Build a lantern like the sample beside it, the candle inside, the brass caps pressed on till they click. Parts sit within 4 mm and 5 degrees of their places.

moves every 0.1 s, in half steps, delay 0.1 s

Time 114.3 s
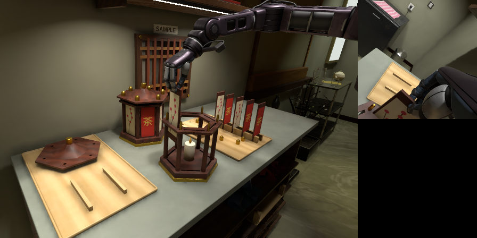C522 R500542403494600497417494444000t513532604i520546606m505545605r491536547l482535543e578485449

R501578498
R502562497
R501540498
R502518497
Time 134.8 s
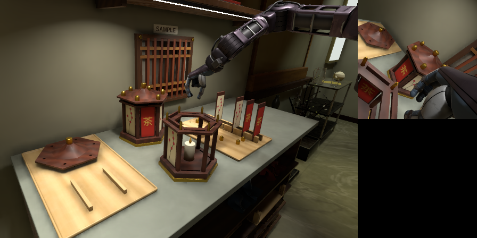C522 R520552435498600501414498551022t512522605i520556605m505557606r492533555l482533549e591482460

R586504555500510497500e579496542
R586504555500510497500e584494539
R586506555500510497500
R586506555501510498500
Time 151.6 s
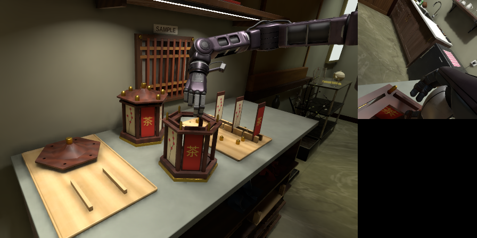C522 R519556402498600497487497401022t513522604i520556605m506557605r491534555l481534549e580499450

R522490560500538500500
R522492560501538498500
R522492560501536498500e551480539
R524492558500536500500e555478537
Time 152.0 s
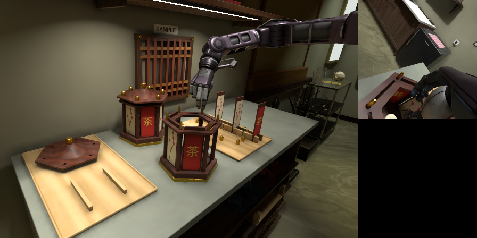C522 R524554415498600498460497408022t513522604i520556605m506557605r491534556l481534549e592496461

R524494558500538500500e553478533
R522494560501538498500
R522496560501536498500
R521496559500536500500
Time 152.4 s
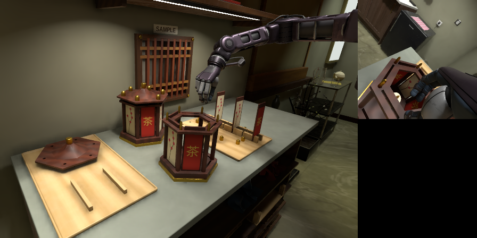C522 R529553429498600498436497423022t513522604i520556605m506557605r491534556l481534549e603492468

R522498560502538501500
R522500560503538500500
R522502560501536498500e542484514
R522502560501536498500e540482510
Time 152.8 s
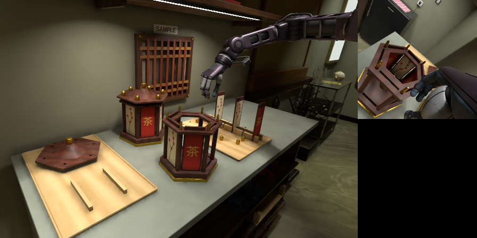C522 R533553442497600500418498444022t513522604i520556605m506557605r491534556l481534549e614489472

R522502560501538498500
R521502559500538500500
R521502559500538500500
R522502560501538498500
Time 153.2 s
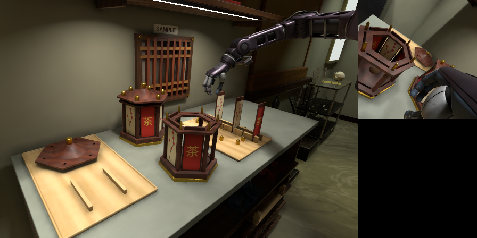C522 R538553455498600500405498468022t513522604i520556605m506557605r491534556l481534549e622486474

R521502561501538498500
R521502559500538500500
R522502560500538500500
R522502560501538498500e522494501
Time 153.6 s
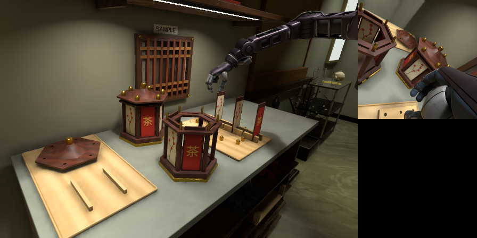C522 R543554469499600500400499496022t513522604i520556605m506557605r491534556l481534549e628486475

R521502561501538498500
R521502561501536498500
R521502559500536500500
R522502560500538500500
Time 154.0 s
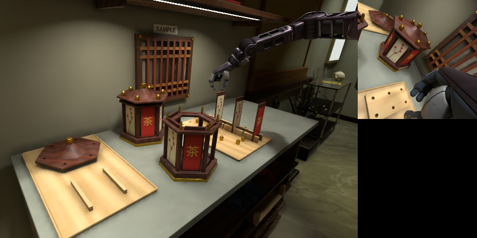C522 R548555482500600501403499523022t513522604i520556605m506557605r491534556l481534549e633486475

R522504560500538500500
R521504561501538498500
R521504559501538498500
R521504559500538500500
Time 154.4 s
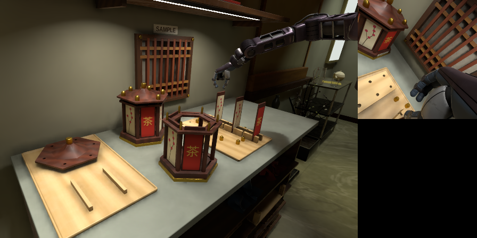C522 R552556496500600500413500549022t513522604i520556605m506557605r491534556l481534549e635488475

R520504553500534500500
R517506543501526498500
R511510528501518498500
R505514514500510500500e493502500
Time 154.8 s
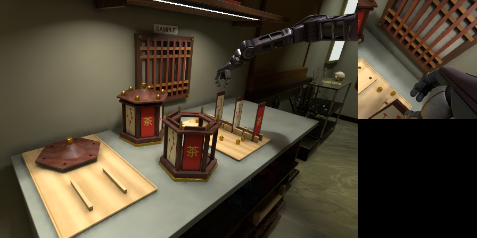C522 R557557507500600500428500569022t513522604i520556605m506557605r491534556l481534549e635489475

R502512504e492496501
Re498496499
R501500496
hold
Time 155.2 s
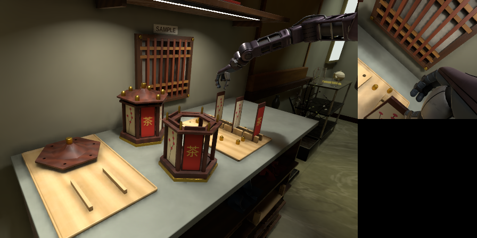C522 R557560510500600500431501572022t513522604i520556605m506557605r491534556l481534549e633489475

hold
R500514497t500503500i499499500m500498500l501499501
R498528496502500501500t501507499i499497500m500496499r500500498l501499500
R498534496t500505500i500496500m500495500r501500500l501499501
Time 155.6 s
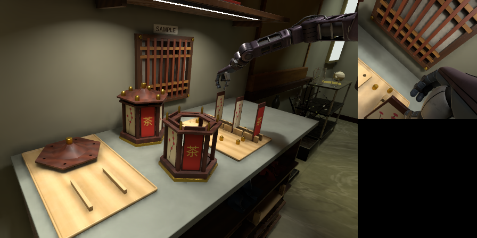C522 R557561509500600500431501572022t513522604i520556605m506556605r491534556l482534549e633489475

R500530497t500504500i500496500m500495500r501500500
R500518497i500496500m500496500r500500501
Rt500503500i500496500m500495500
Rt500503500i500495500m500495500
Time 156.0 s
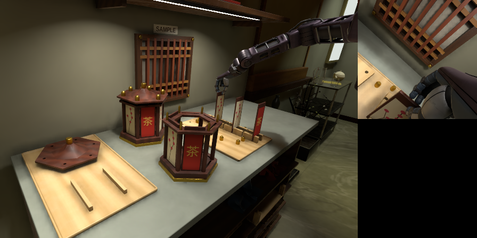C522 R557567509500600500431500572011t513528604i520552605m506551605r492534555l482532550e631492475

Rt500504500i500495500m500495500
Rt500504500i500495500m500495500
Rt499500500i500495500m500499500
Rt500502499i500499499m499498499
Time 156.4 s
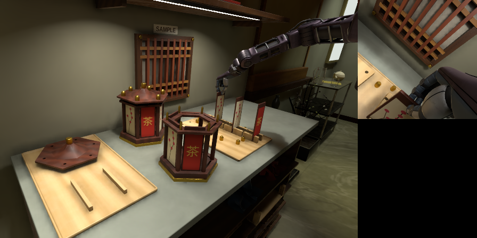C522 R557567509500600500431500572003t513530605i520546605m506546606r492534556l482533550e631492475

Rt500508498i499498499m499496498r500500499l500500499
R500496497t501514495i499497498m499494497r500500497l500500498
R500486497t501514495i499495498l501500498
R500474497i499493497m500493496l501500498
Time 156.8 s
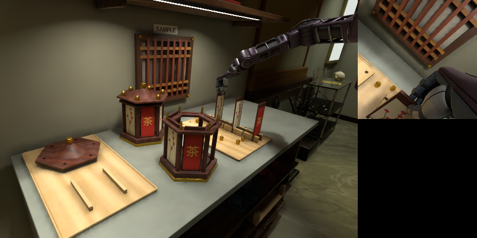C522 R557567509500600500431500572001t513531604i520546605m505545606r492534555l482533549e631492475

R501464496r500500498l501500498
R500460493r500500498
R494462485500502500500i498494498m499493497r500500498l500500498
R485466471501504498500
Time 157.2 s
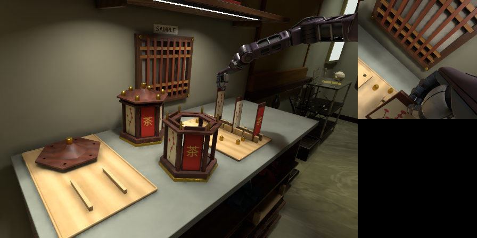C522 R557560509500600500431500572000t513532604i520545605m506545605r492533552l483533547e633490475

R472468448503508500500r500500498l500500498
R462466428502510501500
R455466418502512501500e465484496
R453464414502512501500r500501498l500501499e456480495
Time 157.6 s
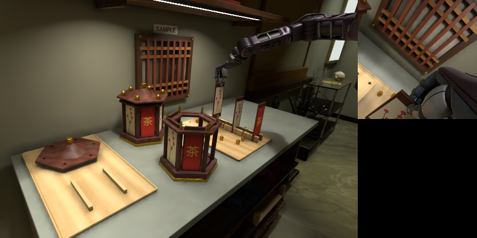C522 R552553500500600501435499576000t513532604i520545605m505545605r492533550l482533545e631488475

R453466414502512501500e449478491
R451466412502512501500
R451466412502512501500
R451468412502512501500e431474478
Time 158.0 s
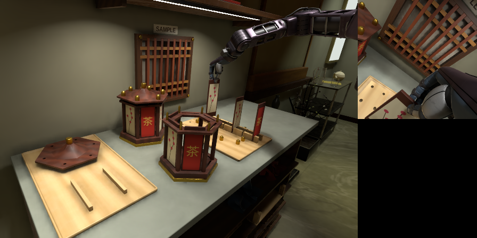C522 R541546482499600503442497581000t513532604i520545605m505545605r492534548l482534544e620483473

R452468411502512501500r499501499l500501499e418454466
R453468414502512501500e417436454
R458470420500512500500e425442450
R465474431500510500500e436448449
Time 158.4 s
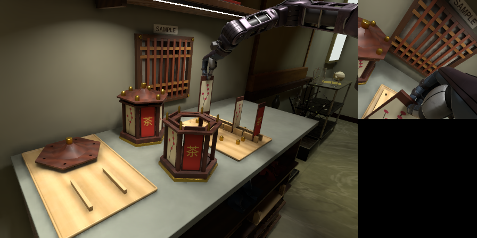C522 R530540464498600504449495586000t513532604i520545605m505545605r491535547l482534543e603474466

R475480451502506501500e454460458
R484486468502504501500e472474471
R494492485500502500500
R499498494
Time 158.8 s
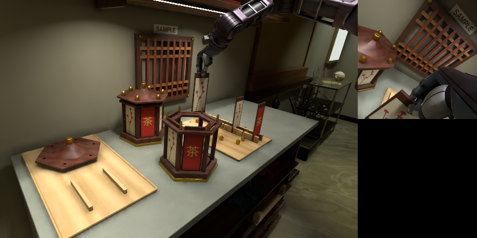C522 R524536453498600505454494589000t513532604i520545605m505545605r491535547l482535543e593466458

hold
R501498496
hold
hold
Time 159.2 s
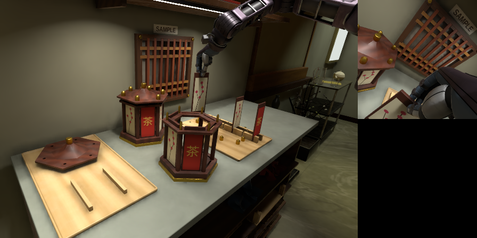C522 R524535453498600505455495589000t513532604i520545605m505545605r491535547l482535543e592466457

hold
R500498497
hold
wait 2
B500504495
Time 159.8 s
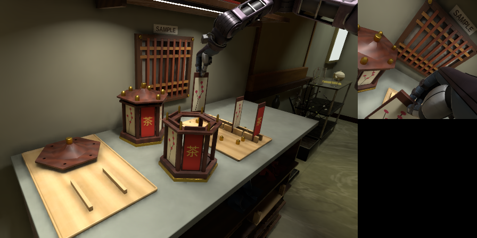C522 R524535453498600505454495589000t513532604i520545605m505545605r491535547l482535543e592466457

B502514481
B504526463
B506534451
B506536450
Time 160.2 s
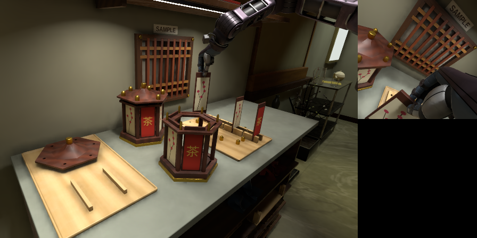C522 R527535455498600505460495591000t513532604i520545605m505545605r491535547l482535543e594465454

B504529460
B502516477
B501508487
B499514480
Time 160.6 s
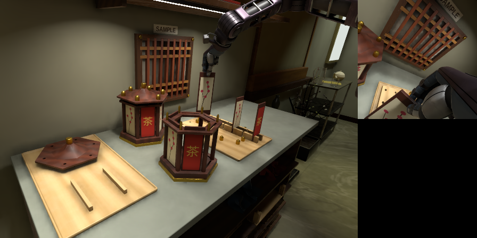C522 R530535455499600506471494595000t513532604i520545605m505545605r491535547l482535543e599466449

B499527463
B499536452
B499536451
B499528463
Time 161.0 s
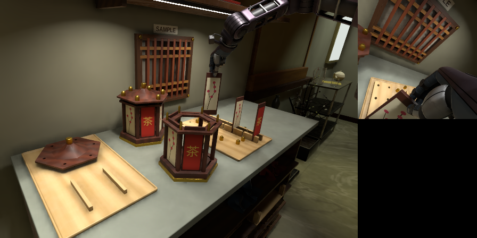C522 R538535458499600505480495598000t513532604i520545605m505545605r491535547l482535543e603465442

B499515481
B499509487
B497515476
B494527459
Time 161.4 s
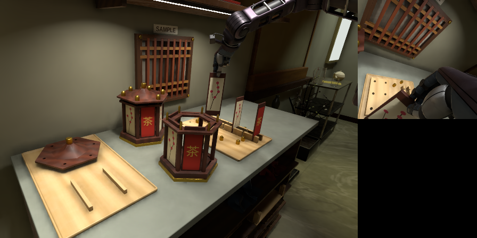C522 R541535456500600505488495599000t513532604i520545605m505545605r491535547l482535543e607466436

B493535450
B493535451
B494527462
B497513481
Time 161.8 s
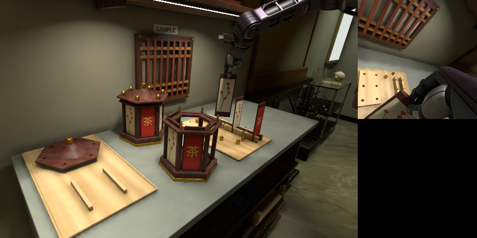C522 R551535452500600506501494600000t513532604i520545605m505545605r491535547l482535543e613465425

hold
hold
hold
hold
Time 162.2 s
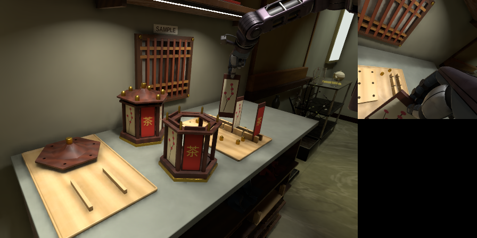C522 R554535453500600505505495600000t513532604i520545605m505545605r491535547l482535543e615466422

hold
hold
hold
hold
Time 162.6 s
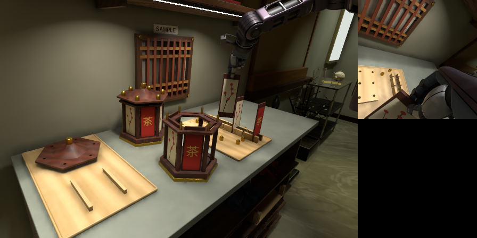C522 R553535452501600505505494600000t513532604i520545605m505545605r491535547l482535543e615465422

hold
hold
R487492492
R475486489e475484491
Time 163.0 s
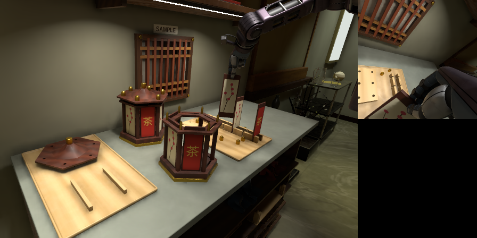C522 R554535453501600505505495600000t513532604i520545605m505545605r491535547l482535543e615466422

R456478484e458472482
R438468478502500502500e446478481
R427462472e437474474
R419460469499500504500e430470465
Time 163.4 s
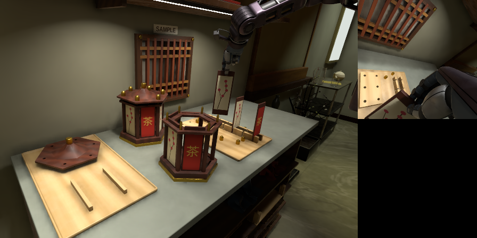C522 R545531450500600506505494600000t513532604i520545605m505545605r491535547l482535543e606462419

R418458465499500504500
R418460461501500504500
R427468454501500504500
R436476447501500504500
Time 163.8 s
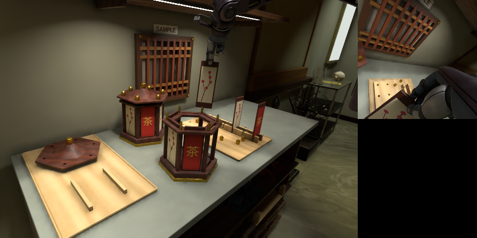C522 R528523444498600506505494600000t513532604i520545605m505545605r491535547l482535543e592458413

R456490450501500504500e461494473
R473504460499500504500e473490476
R489512476499500504500e484490484
R497518490e491498493
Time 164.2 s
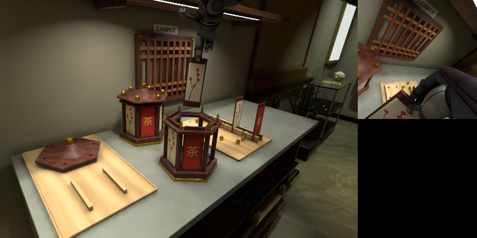C522 R517521435495600506505494600000t513532604i520545605m505545605r491535547l482535543e583457407

Re496500498
R502504498
hold
hold
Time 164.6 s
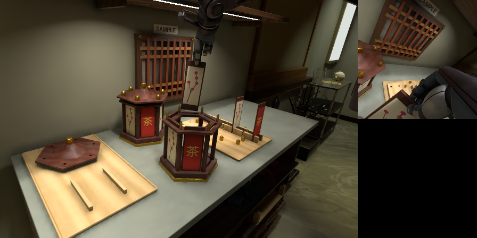C522 R517523434494600506506495600000t513532604i520545605m505545605r491535547l482535543e582456406

hold
hold
R500500498
hold
hold
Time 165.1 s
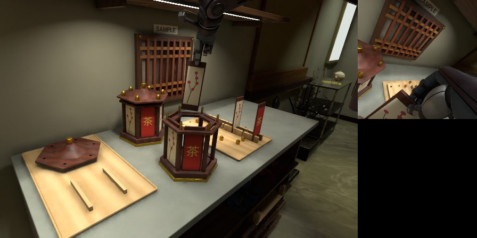C522 R517523434494600506505495600000t513532604i520545605m505545605r491535547l482535543e582456406

hold
R501500496500496500500
R501500492502492500500
R502500488502488498500
R502502486502486498500
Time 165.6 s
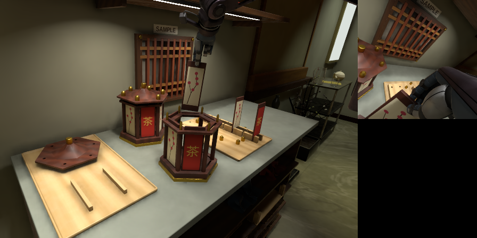C522 R517523433494600506502494600000t513532604i520545605m505545605r491535547l482535543e583456406

R500502488502488500500
R499500490500490500500
hold
R501500496
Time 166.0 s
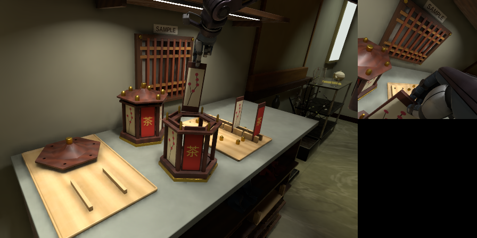C522 R517524431494600506493493600000t513532604i520545605m505545605r491535547l482535543e584455407

hold
hold
hold
R500498498502500500500
R500500498
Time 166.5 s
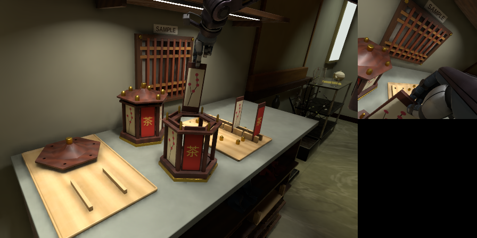C522 R517524431494600506493494600000t513532604i520545605m505545605r491535547l482535543e585455407

R499502496
hold
R501504496
R501506496
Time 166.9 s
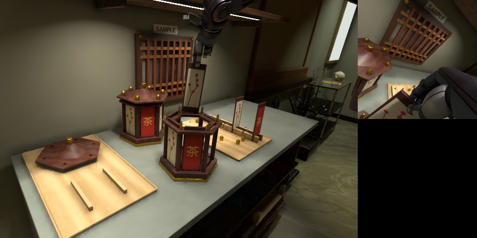C522 R517525431494600507493493599000t513532604i520545605m505545605r491535547l482535543e584456407

R504504499
R504502499502500498500
R500500498501500496500
R493500495501500494500
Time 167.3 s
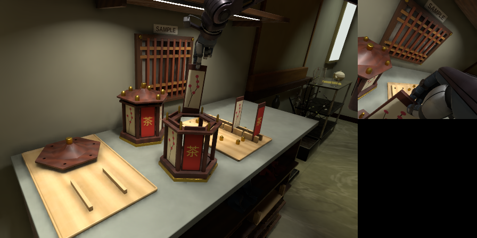C522 R518526432494600507493492599000t513532604i520545605m505545605r491535547l482535543e584456407

R489502494501500494500
R487504494501500494500
R488504496501500494500
hold
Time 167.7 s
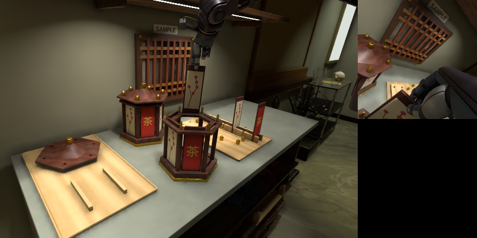C522 R516526431498600507493493599000t513532604i520545605m505545605r491535547l482535543e581457406

hold
hold
R501498496
hold
R498508498
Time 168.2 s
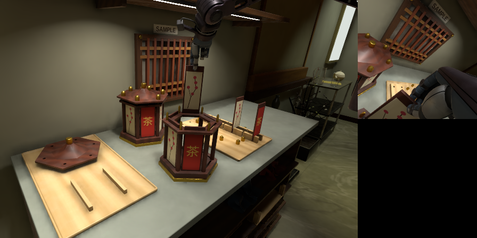C522 R515527431500600508493492599000t513532604i520545605m505545605r491535547l482535543e580458405

R500522498
R500544498
R500566498e490550515
R498580498e488564517
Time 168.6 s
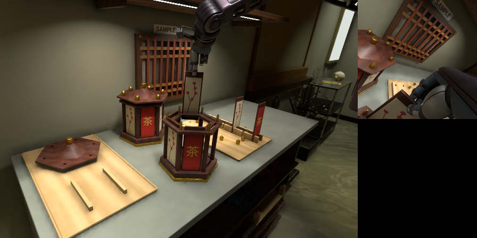C522 R515534431500600508493492599000t513532604i520545605m505545605r491535547l482535543e579461406

R499588496e490574517
R501588496500502500500e489574511
R501582496e495576509
R499568496e495566505
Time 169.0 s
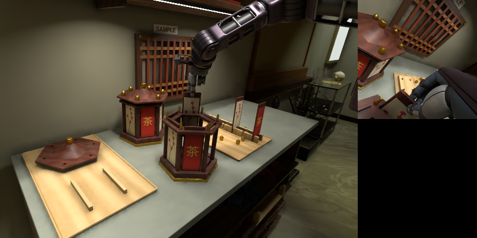C522 R515552431501600507493493600000t513532604i520545605m505545605r491535547l482535543e577476409

R500548498e501548504
R500526498e504526502
R501510496
hold
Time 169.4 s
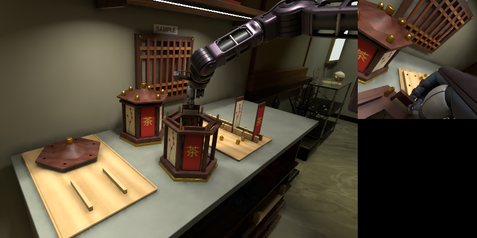C522 R515561431500600507493493600000t513532604i520545605m505545605r491535547l482535543e576487410

hold
R500498498
R500498498500498500500
R500500498
R501500496500498500500
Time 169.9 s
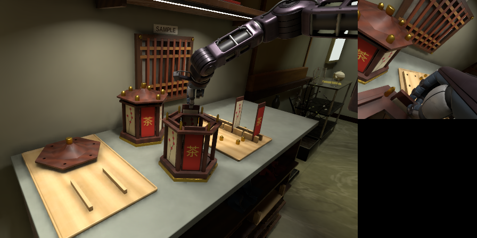C522 R515561431500600507493493599000t513532604i520545605m505545605r491535547l482535543e576487410

R501502496
R500504498
R500506498
R501508496
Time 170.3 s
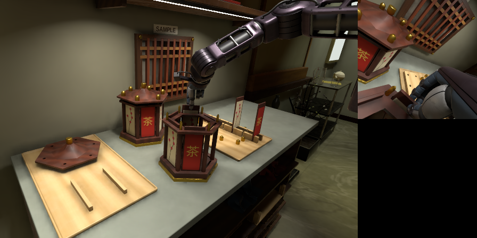C522 R515562431500600507492493599000t513532604i520545605m505545605r491535547l482535543e577488410

R501508496
R500508498
R500508498
R500508498
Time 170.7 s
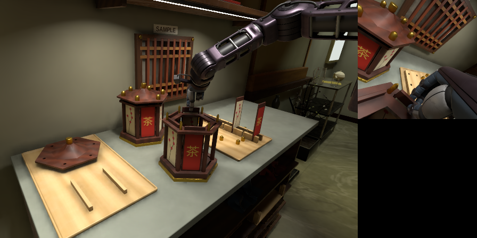C522 R515564431500600507492493599000t513532604i520545605m505545605r491535547l482535543e576489410

R499508496
hold
R501502496
hold
